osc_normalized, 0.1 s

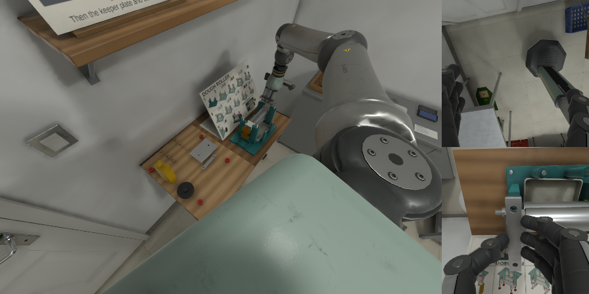R 518 -665 192, 1 -1 -100, -31 95 -1, 13, tips 0 -17 145, 23 15 146, 0 14 147, -23 13 147. L 294 468 578, 0 -2 -100, 0 -100 2, 126, tips 0 76 145, 23 -74 147, 0 -74 147, -23 -74 147. Base. Head -36 56. Camera 111 -43 766, 45 -32 -83, -59 -81 0

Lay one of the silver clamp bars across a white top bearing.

[-0.004, 0.000, -0.017, 0.000, 0.000, 0.000, 1.00, 0.000, 0.000, 0.000, 0.000, 0.000, 0.000, 0.000, 0.000, 0.000, 0.000, 0.000, 0.000, 0.000, 0.000, 0.000, 0.000, 0.000, 0.000, -1.00, 0.000, 0.000, 0.000, 0.000, 0.000, 0.000, 0.000, 0.000, 0.000, 0.000, 0.000, 0.000, 0.000, 0.000, 0.000, 0.000, 0.000]
